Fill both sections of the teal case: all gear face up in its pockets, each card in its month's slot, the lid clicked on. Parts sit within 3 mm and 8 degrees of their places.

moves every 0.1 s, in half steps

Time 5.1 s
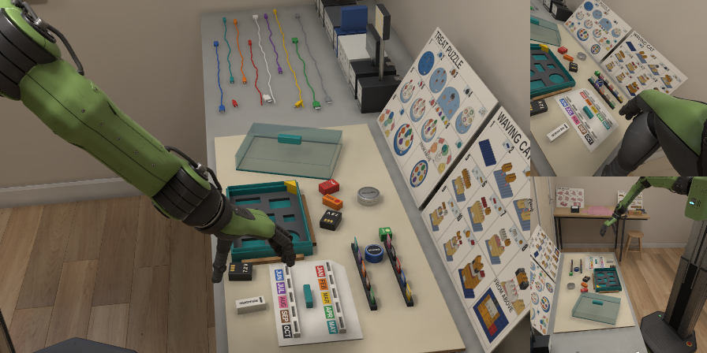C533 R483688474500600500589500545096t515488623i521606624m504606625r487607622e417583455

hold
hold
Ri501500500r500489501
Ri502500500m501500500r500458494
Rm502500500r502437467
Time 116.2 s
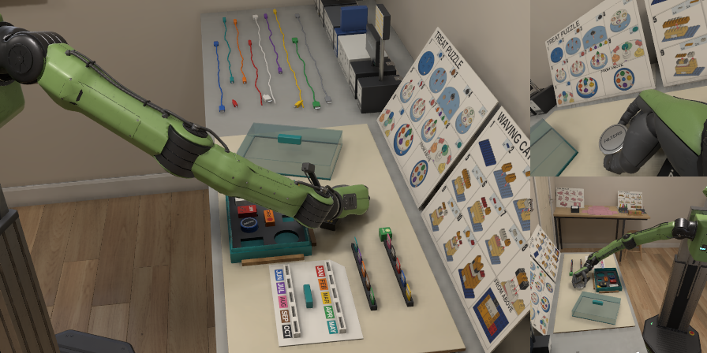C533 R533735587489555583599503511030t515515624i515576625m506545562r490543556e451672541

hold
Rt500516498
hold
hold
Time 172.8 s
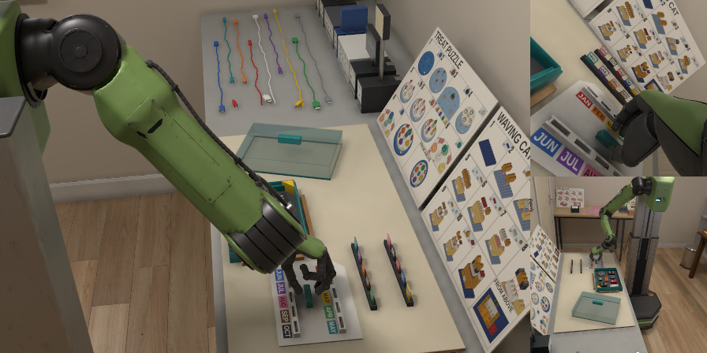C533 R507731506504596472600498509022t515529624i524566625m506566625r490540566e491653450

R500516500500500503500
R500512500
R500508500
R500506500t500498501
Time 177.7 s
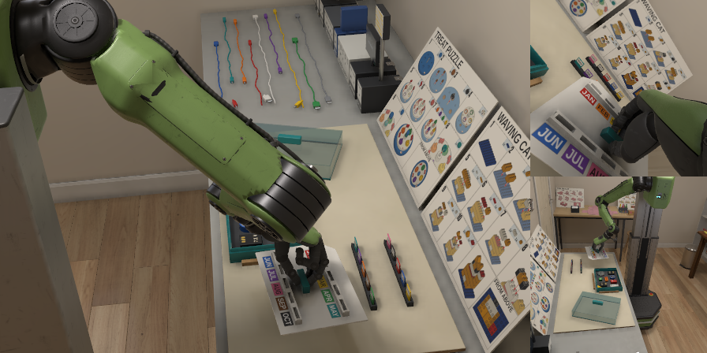C533 R505715496509596473597497523008t515535624i524558625m506558625r490543555e499633442

B523500516
B533501524
B543501531
B552502537
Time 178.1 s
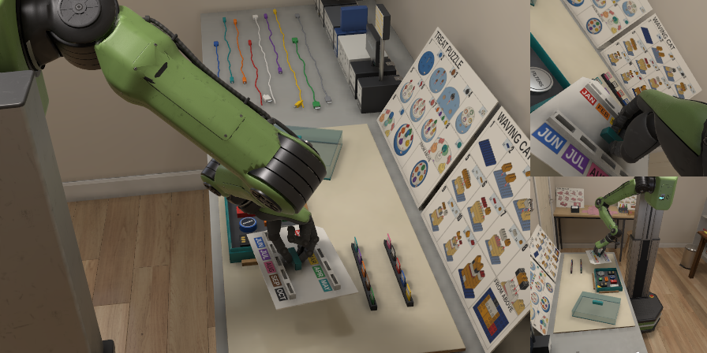C533 R501715515511596474596497529008t515535624i524558625m506558625r490543555e498633462

R496498505 B559502541
B564503544
B568503546
B569503548
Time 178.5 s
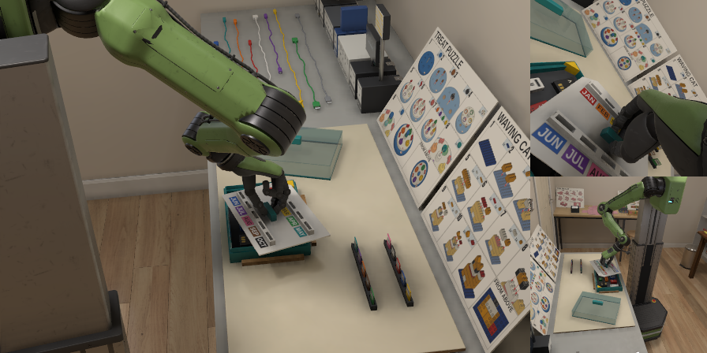C533 R488715555514596475591497541008t515535624i524558625m506558625r490543555e492633501

B569503548
B568503547
R499498498 B565503544
B558502540
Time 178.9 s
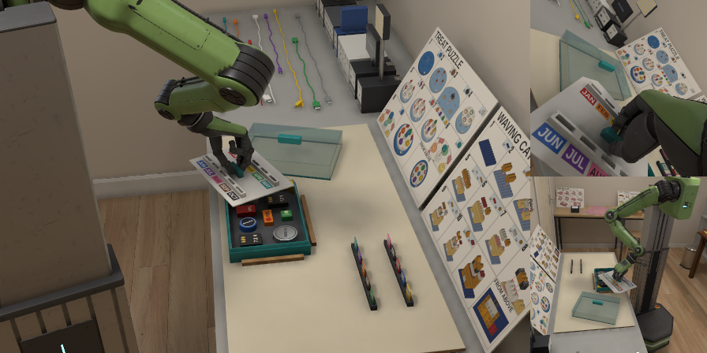C533 R468715595518596477585497553008t515535624i524558625m506558625r490543555e480633542

B551502535
B543502529
B534501523
B522501514
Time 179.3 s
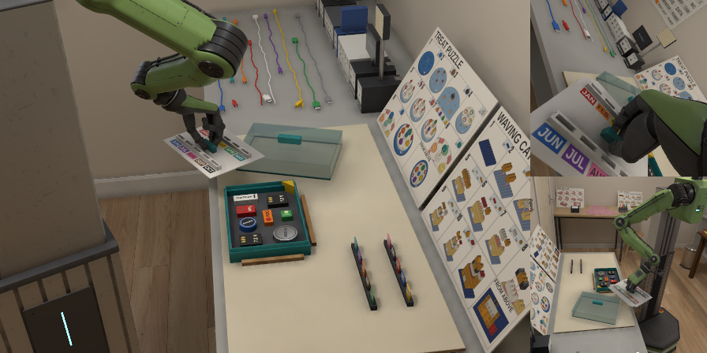C533 R452715620520596479579497561008t515535624i524558625m506558625r490543555e469633568

R503498494 B511501507
B503500499
B500500486
B500500471
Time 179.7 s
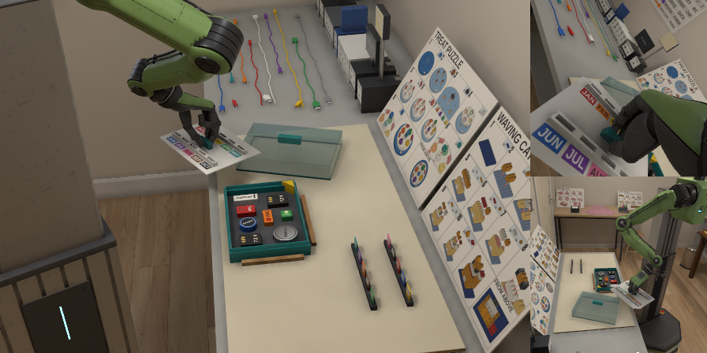C533 R452715622520596479580497561008t515535624i524558625m506558625r490543555e468633570

B500500457
B500500445
R502500499 B500500435
B500500427
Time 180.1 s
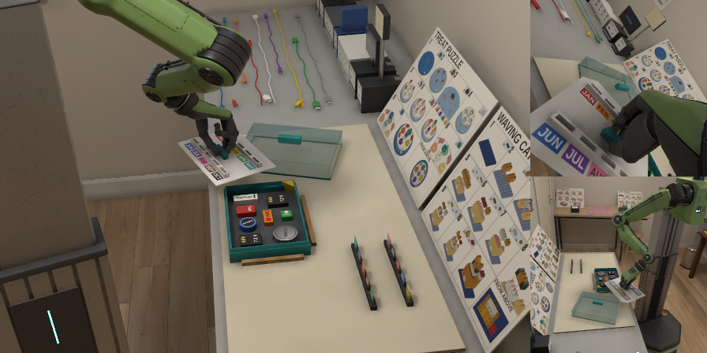C533 R463715608516596476588497548008t515535624i524558625m506558625r490543555e472633555

B500500424
R499498498 B500500424
B500500427
B500501432
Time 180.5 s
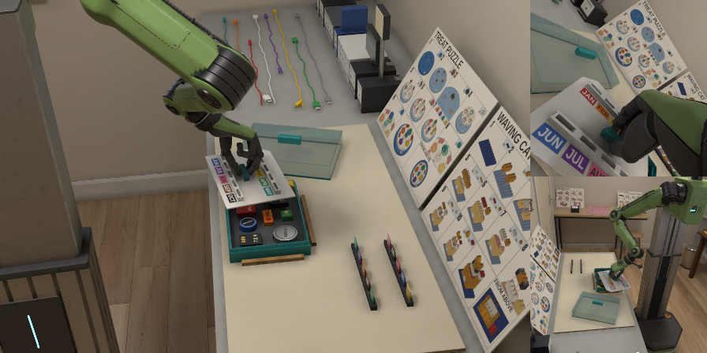C533 R477715585511596473596497528008t515535624i524558625m506558625r490543555e474632532

B500501441
B500501453
R499498502 B500501466
B501501481
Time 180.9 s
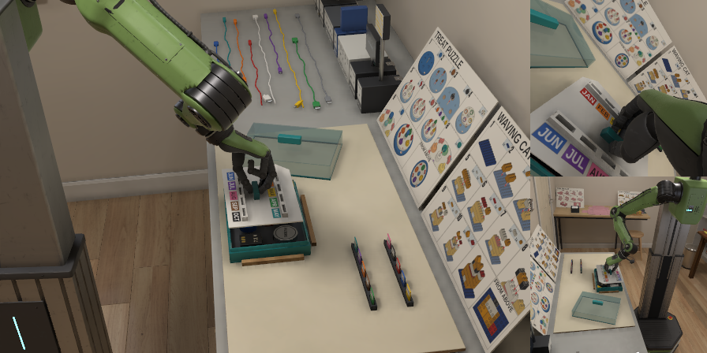C533 R483715569507596472599497513008t515535624i524558625m506558625r490543555e472632516

R500498504
R499498506
hold
hold
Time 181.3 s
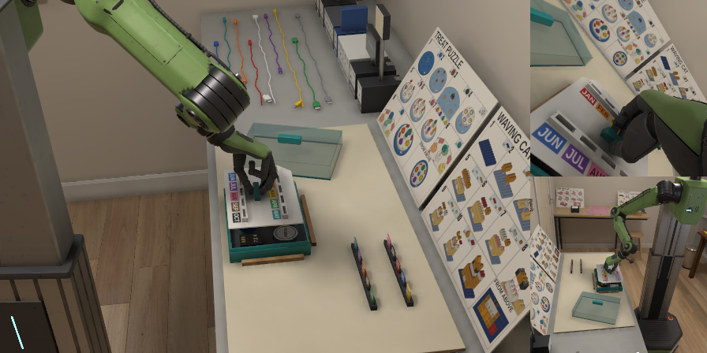C533 R483715569506596472599497512008t515535624i524558625m506558625r490543555e471633515

hold
R503494495501500498500t501515495 B500500500
R506490494500500496500
R505488491
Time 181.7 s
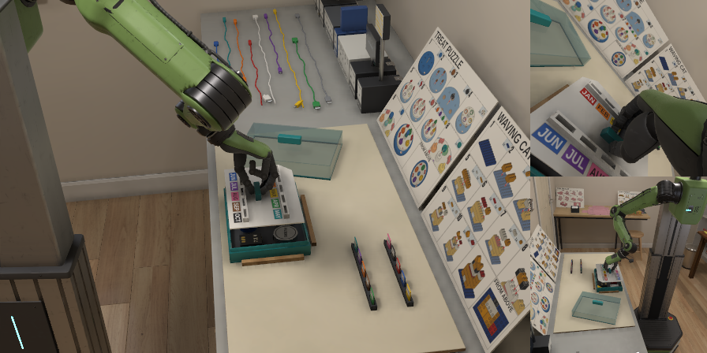C533 R484714568507596472599496512008t515535624i524558625m506558625r490543555e472631515

R504490493
R503494495501502498500
hold
hold
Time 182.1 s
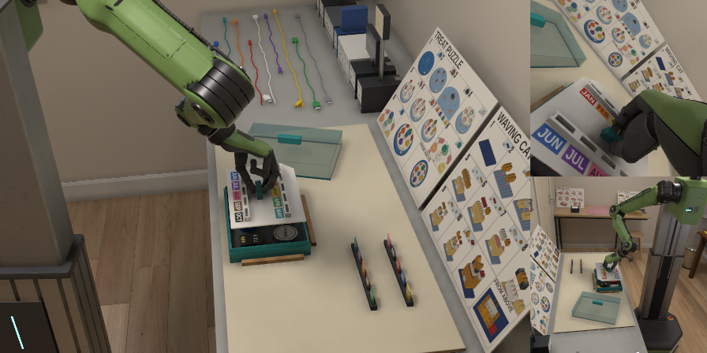C533 R484713567509596473599494511008t515535624i524558625m506558625r490543555e474630515

R498498499
hold
hold
R500500500
R500510500e500510500
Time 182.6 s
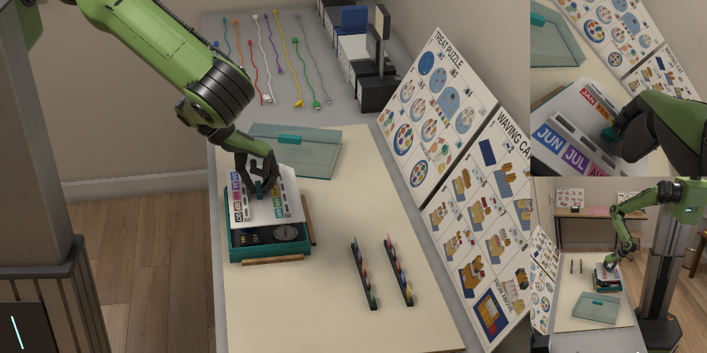C533 R484713567509596473599494511008t515535624i524558625m506558625r490543555e474630515

R500526500e500526500
R497540501e498540499
R497544501e500546500
R497538501e502542501
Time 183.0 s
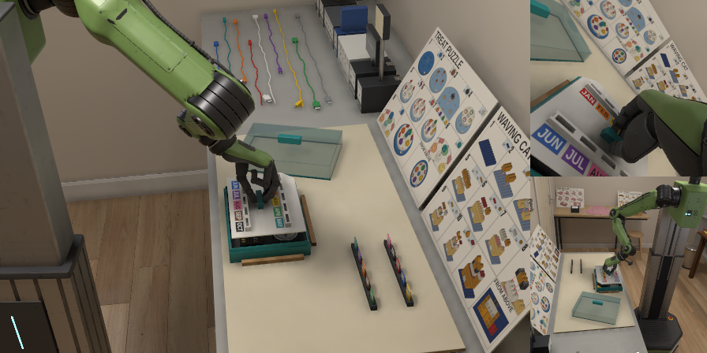C533 R484719567508596473599495511008t515535624i524558625m506558625r490543555e473637515

R500522500e503526502
hold
hold
hold
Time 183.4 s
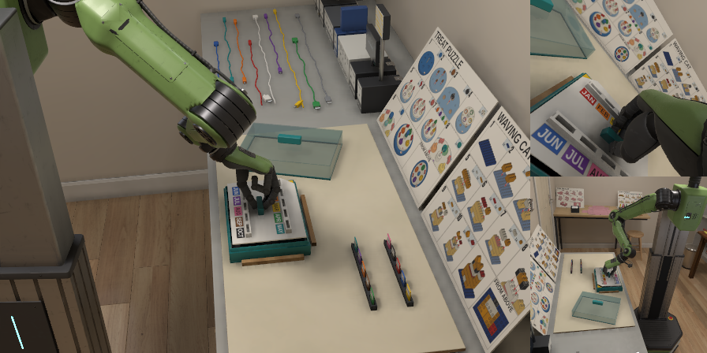C533 R484723567509596473599494511008t515535624i524558625m506558625r490543555e473640515

hold
R500502500
R500504500497500501500
hold
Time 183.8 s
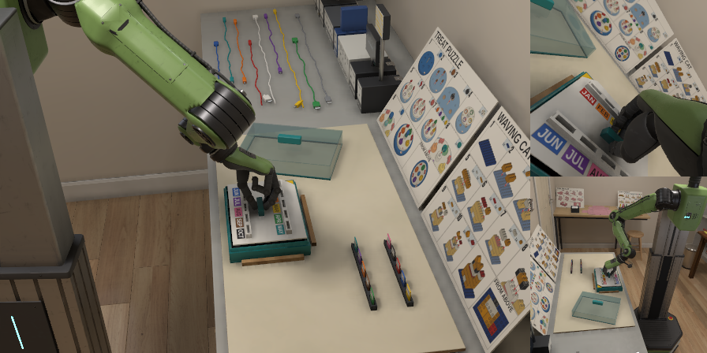C533 R484724566508596472599495511008t515535624i524558625m506558625r490543555e473640515

R499500502500500500500
hold
hold
hold
R498502499i498491496
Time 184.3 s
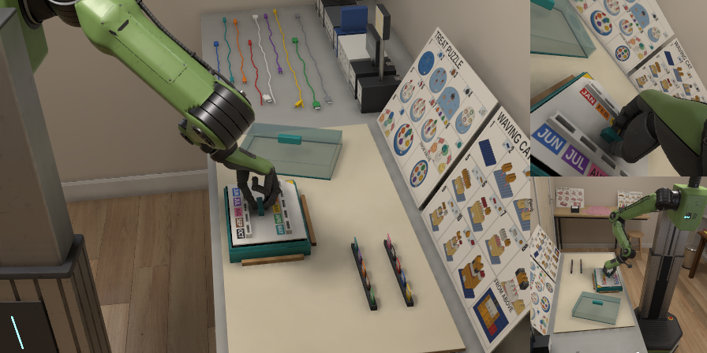C533 R484724567508596472599495511008t515535624i524558625m506558625r490543555e473641515

R498512499e503512499
R498520499e503520499
R499516502e502520501
R499506502
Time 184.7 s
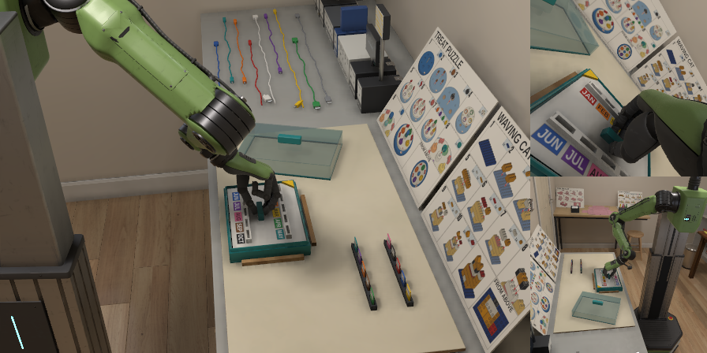C533 R484727566508596472599495511008t515534624i524557625m506557625r490543555e473644515

hold
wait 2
Rt501509498i499495499m500495498
Rt500501500i500499500m500499500
Rt500499500i500501500m500501500
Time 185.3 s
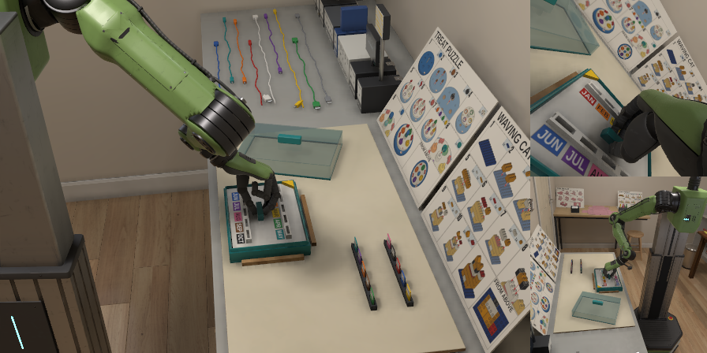C533 R484727567508596472599495511010t515533624i524558625m506558626r490543555e473644515

Rt500498500i500503500m500503500
Rt500498500
hold
R501500498
